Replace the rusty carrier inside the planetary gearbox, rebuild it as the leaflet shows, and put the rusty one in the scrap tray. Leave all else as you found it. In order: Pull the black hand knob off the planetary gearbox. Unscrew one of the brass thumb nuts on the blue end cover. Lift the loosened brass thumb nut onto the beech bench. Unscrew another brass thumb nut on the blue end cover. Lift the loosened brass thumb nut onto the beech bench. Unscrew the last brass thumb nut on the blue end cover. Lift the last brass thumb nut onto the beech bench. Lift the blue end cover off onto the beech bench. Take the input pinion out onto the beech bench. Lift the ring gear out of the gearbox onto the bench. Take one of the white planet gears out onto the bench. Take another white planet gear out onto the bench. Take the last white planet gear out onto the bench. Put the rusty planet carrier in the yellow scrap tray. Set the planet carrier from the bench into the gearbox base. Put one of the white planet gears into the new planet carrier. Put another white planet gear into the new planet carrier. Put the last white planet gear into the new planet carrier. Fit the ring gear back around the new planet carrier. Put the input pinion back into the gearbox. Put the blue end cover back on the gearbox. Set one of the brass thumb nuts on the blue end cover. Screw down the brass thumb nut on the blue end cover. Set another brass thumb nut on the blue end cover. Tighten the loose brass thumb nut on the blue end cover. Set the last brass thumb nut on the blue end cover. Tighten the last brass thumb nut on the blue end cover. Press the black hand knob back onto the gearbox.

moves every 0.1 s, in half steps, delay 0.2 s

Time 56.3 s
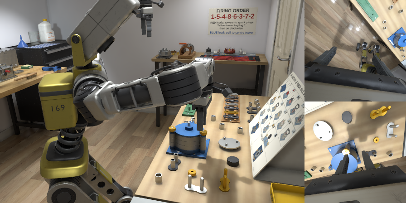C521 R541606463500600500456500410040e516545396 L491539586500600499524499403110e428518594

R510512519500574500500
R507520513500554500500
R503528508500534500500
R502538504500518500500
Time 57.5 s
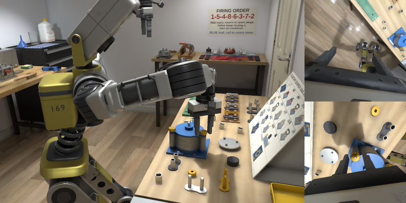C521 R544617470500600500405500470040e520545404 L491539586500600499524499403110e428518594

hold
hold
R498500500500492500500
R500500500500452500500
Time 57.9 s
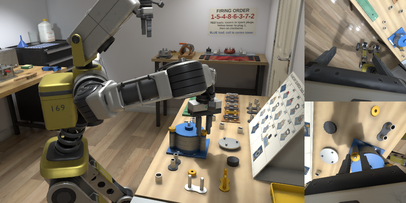C521 R544617470500600500405500470027e520545404 L491539586500600499524499403110e428518594

R500500500500408500500
R500500500500388500500e502508496
R500500500500386500500
R500500500500386500500
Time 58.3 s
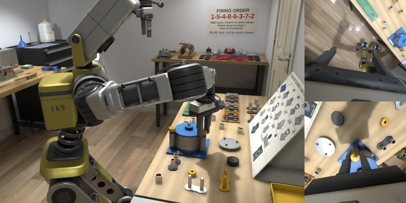C521 R544617470500600500429500430027e520547404 L491539586500600499524499403110e428518594

R500500500502386500500
R500500500502384500500
R500500500500384500500e500506496
R500500500500386500500
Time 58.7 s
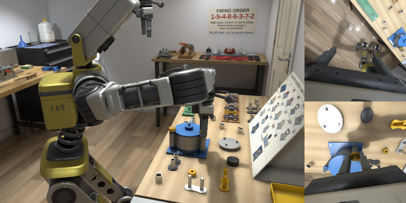C521 R544617470500600500508500400027e521550403 L491539586500600499524499403110e428518594

R500500500502386500500
R500500500502384500500
R500500500500384500500e500504496
R500500500500386500500
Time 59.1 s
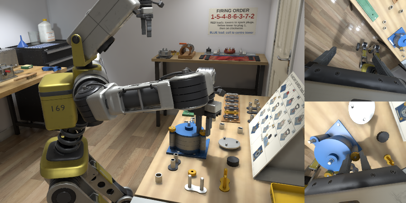C521 R544617470500600500582500442027e521552402 L491539586500600499524499403110e428518594

R500500500500386500500
R500500500500386500500
R500500500500386500500
R500500500500384500500e500504498
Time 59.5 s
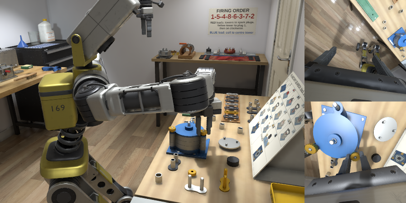C521 R544617470500600500597500526027e521554402 L491539586500600499524499403110e428518594

R500500500500384500500
R500500500500386500500
R500500500500386500500
R498500500500384500500e502506502
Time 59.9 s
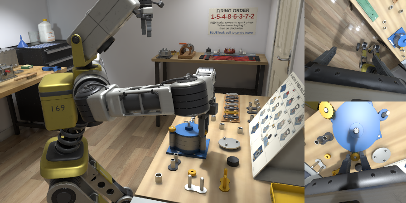C521 R544617470500600500542500591027e522556402 L491539586500600499524499403110e428518594

R498500500500384500500
R498500500500386500500
R500500500500394500500
R500500500500434500500e500498502
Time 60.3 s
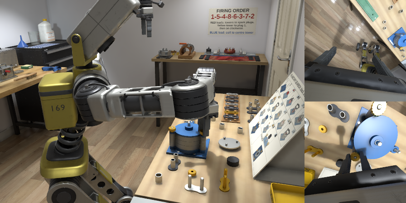C521 R544617470500600500458500591027e522558401 L492539586500600499524499403110e428518594

R500500500500476500500
hold
hold
R500500498500500500510
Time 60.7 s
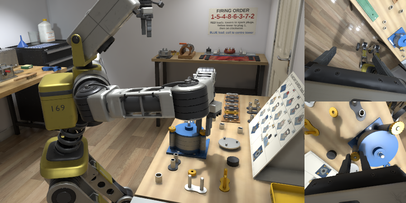C521 R544616470500600500425500566027e522558402 L491539586500600499524499403110e428518594

R500500498500500500509
hold
hold
R500500502500508500500
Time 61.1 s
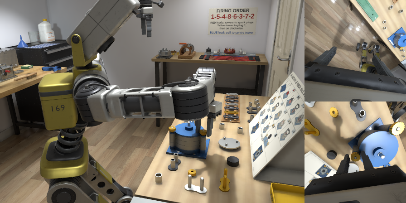C521 R544617470500600500425500566036e522558401 L491539586500600499524499403110e428518594

R500500500500550500500
R500500500500592500500
R500500500500610500500
R500500500500614500500e498488500
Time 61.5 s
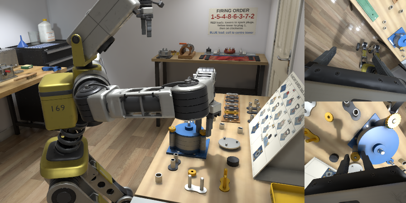C521 R544617470500600500445500583036e522558401 L491539586500600499524499403110e428518594

R500500500500616500500
R498498500500616500500
R500500500500614500500
R500500500500614500500e498490500
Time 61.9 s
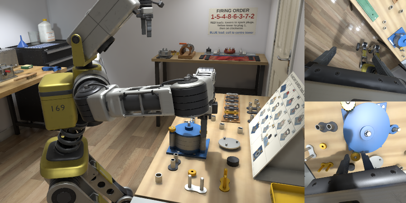C521 R544617470500600500528500596036e522556402 L491539586500600499524499403110e428518594

R500500502500614500500
R500500500500614500500
R500500500500616500500e498488502
R500500500500616500500
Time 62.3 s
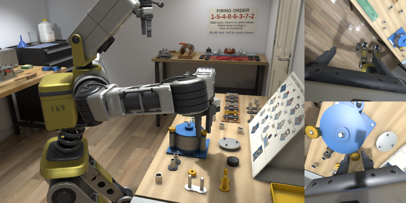C521 R544616470500600500587500550036e522555402 L491539586500600499524499403110e428518594

R500500500500614500500
R500500500500614500500
R500500500500614500500e498486504
R500500500500614500500
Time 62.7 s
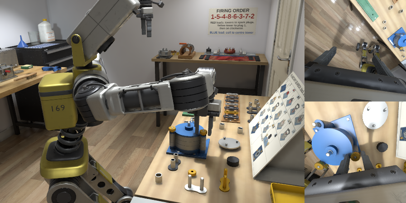C521 R544616470500600500590500455036e521553402 L491539586500600499524499403110e428518594

R500500500500616500500
R500500500500616500500
R500500500500614500500e496484502
R500500500500614500500
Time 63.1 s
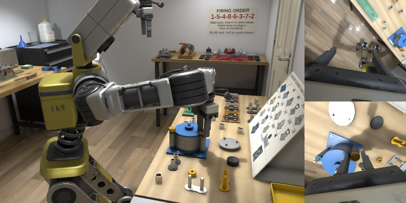C521 R544617470500600500523500403036e521551403 L491539586500600499524499403110e428518594

R500498500500614500500
R500500500500614500500
R500500500500614500500
R500500500500606500500e496484506
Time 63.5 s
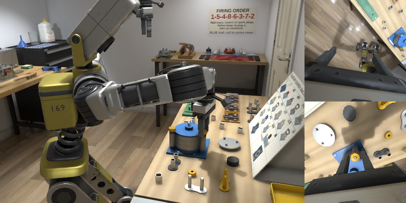C521 R544616470500600500440500420036e520548403 L491539586500600499524499403110e428518594

R500500500500566500500
R500500500500524500500
hold
R500500500
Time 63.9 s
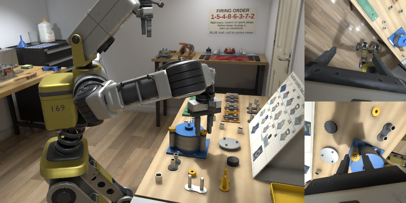C521 R544616470500600500405500470036e520545404 L491539586500600499524499403110e428518594

R500500500500498500464
hold
hold
hold
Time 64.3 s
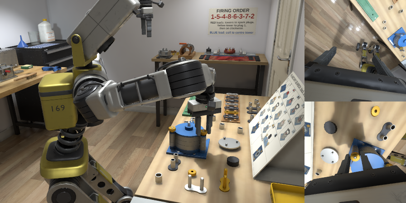C521 R544616470500600500405500470027e520545404 L491539586500600499524499403110e428518594

R500500500500492500500
R500500500500452500500
R500500500500408500500
R500500500500390500500
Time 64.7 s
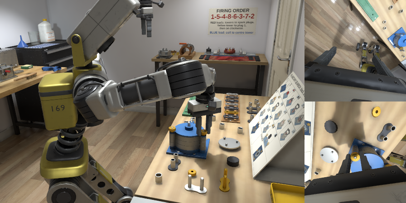C521 R544616470500600500407500463027e520545404 L491539586500600499524499403110e428518594

R500500500500386500500e502508498
R500500500500386500500
R500500500500386500500
R500500500500384500500
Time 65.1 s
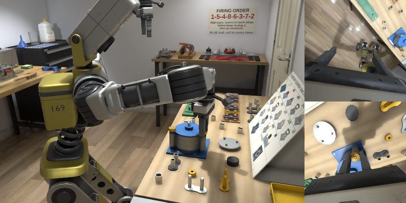C521 R544616470500600500465500406027e520548403 L491539586500600499524499403110e428518594

R500500500500384500500
R500500500500386500500e502508500
R500500500500386500500
R500500500500386500500
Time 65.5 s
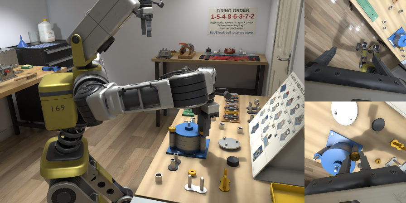C521 R544616470500600500550500413027e521551403 L491539586500600499524499403110e428518594

R500500500500386500500e502508500
R500500500500384500500
R500500500500384500500
R500500500500386500500e500504496
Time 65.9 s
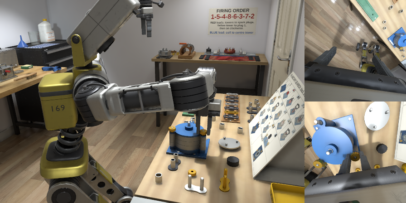C521 R544616470500600500598500482027e521553402 L491539586500600499524499403110e428518594

R500500500500386500500
R500500500500384500500
R500500500502384500500
R500500500502386500500
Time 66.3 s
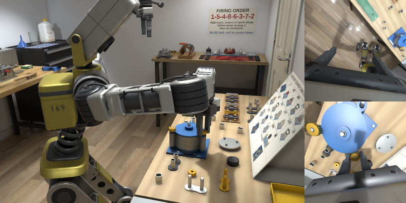C521 R544616470500600500577500564027e522555402 L491539586500600499524499403110e428518594

R500500500500386500500e500502498
R500500500500384500500
R500500500500384500500
R500500500500386500500
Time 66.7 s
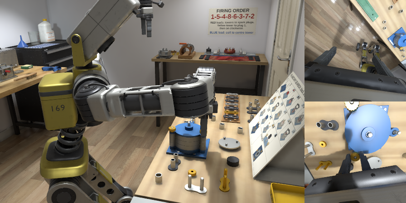C521 R544616470500600500511500599027e522557402 L491539586500600499524499403110e428518594

R500500500500394500500e500504498
R500500500500434500500
R500500500500476500500
hold
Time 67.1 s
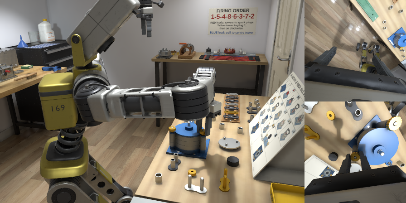C521 R544616470500600500428500570027e522558402 L491539586500600499524499403110e428518594

hold
R500500500500500500510
R500500500500500500509
hold
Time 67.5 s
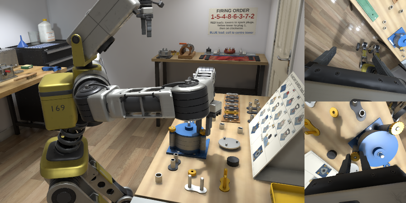C521 R544616470500600500425500566027e522558402 L491539586500600499524499403110e428518594

hold
R500500500500510500500
R500500500500550500500
R500500500500592500500
R500500500500610500500e498488500
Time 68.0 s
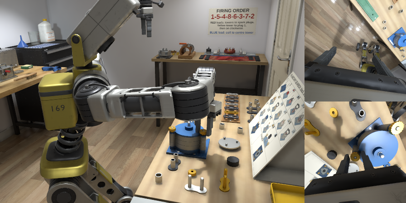C521 R544616470500600500427500568036e522558402 L491539586500600499524499403110e428518594

R500500500500614500500
R500500500500614500500
R500500500500614500500
R500500500500614500500e498490500
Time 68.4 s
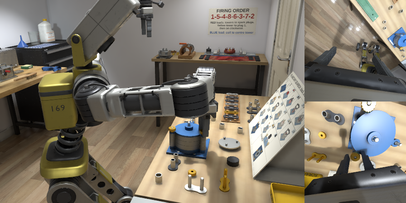C521 R544616470500600500496500600036e522557402 L491539586500600499524499403110e428518594

R500500500500616500500
R500500500500616500500
R500500500500614500500
R500500500500614500500e498488500
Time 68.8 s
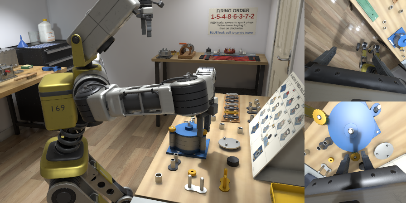C521 R544616470500600500574500567036e522555402 L491539586500600499524499403110e428518594

R498500500500614500500
R498500500500614500500
R500500500500614500500
R502498500500616500500e496484502
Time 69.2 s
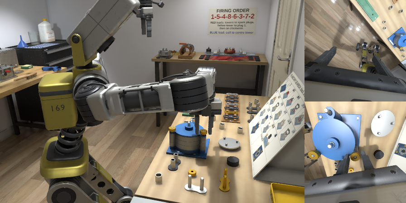C521 R544616470500600500599500487036e521553402 L491539586500600499524499403110e428518594

R500500500500616500500
R500500500500614500500
R500500500498614500500
R500500500498614500500
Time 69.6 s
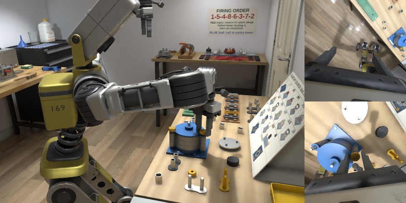C521 R544616470500600500553500415036e521551402 L491539586500600499524499403110e428518594

R500500500500614500500e496484504
R500500500500616500500
R500500500500616500500
R500500500500614500500
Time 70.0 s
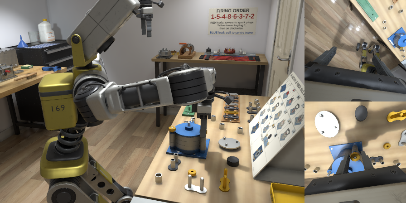C521 R544616470500600500469500405036e520549403 L491539586500600499524499403110e428518594

R500500500500606500500
R500500500500566500500e498488504
hold
R500500500500504500500
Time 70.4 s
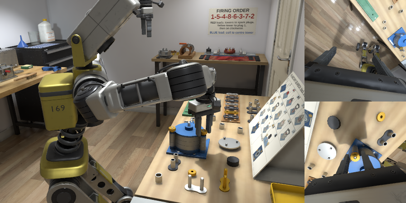C521 R544616470500600500408500461036e520546404 L491539586500600499524499403110e428518594

R500500500500500500500
R500500500500498500464
hold
R500500500500500500500
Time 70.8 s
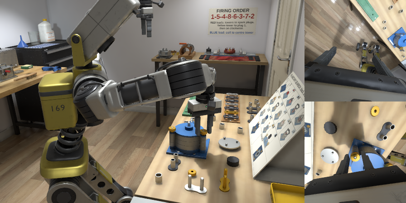C521 R544616470500600500405500470036e520545404 L491539586500600499524499403110e428518594

hold
R500500500500492500500
R500500500500452500500
R500500500500408500500
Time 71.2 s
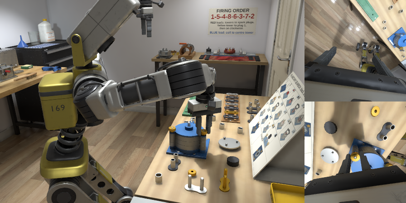C521 R544616470500600500405500470027e520545404 L491539586500600499524499403110e428518594

R500500500500390500500
R500500500500386500500e502508498
R500500500500384500500
R500500500500384500500
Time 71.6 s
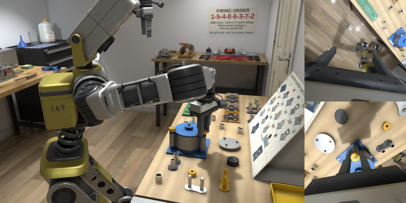C521 R544616470500600500436500423027e520548403 L491539586500600499524499403110e428518594

R500500500500386500500
R500500500500386500500
R500500500500386500500e500506496
R500500500500386500500
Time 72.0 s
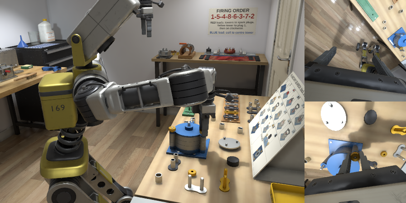C521 R544616470500600500519500402027e521550403 L491539586500600499524499403110e428518594

R500500500500384500500
R500500500500384500500
R500500500500386500500e500504496
R500500500500386500500
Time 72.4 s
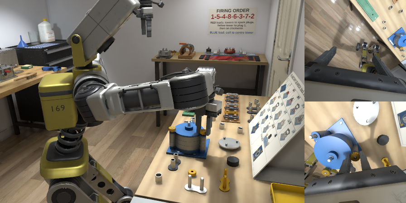C521 R544616470500600500587500452027e521553402 L491539586500600499524499403110e428518594

R500500500500384500500
R500500500500384500500
R500500500500386500500
R500500500500386500500e500504498
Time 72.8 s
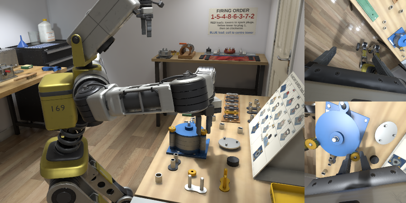C521 R544616470500600500593500536027e522555402 L491539586500600499524499403110e428518594

R500500500500386500500
R500500500500386500500
R500500500500384500500
R500500500500384500500e500502498
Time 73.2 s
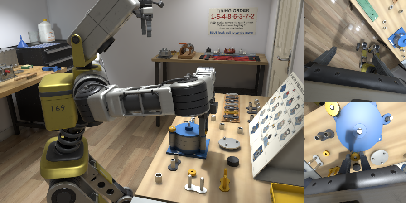C521 R544616470500600500532500595027e522556402 L491539586500600499524499403110e428518594

R500500500500386500500
R500500500500394500500
R500500500500434500500
R500500500500476500500
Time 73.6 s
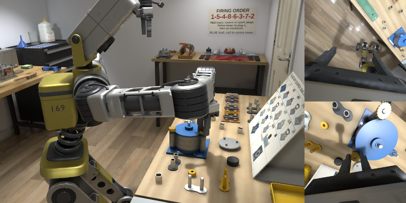C521 R544616470500600500448500585027e522558401 L491539586500600499524499403110e428518594

hold
hold
R500500500500500500510
R500500500500500500509
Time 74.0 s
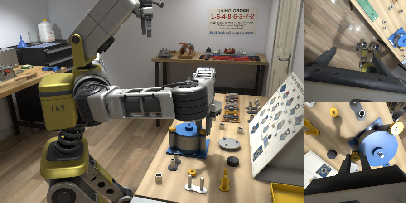C521 R544616470500600500425500566027e522559401 L491539586500600499524499403110e428518594

hold
hold
R500500500500508500500
R500500500500550500500
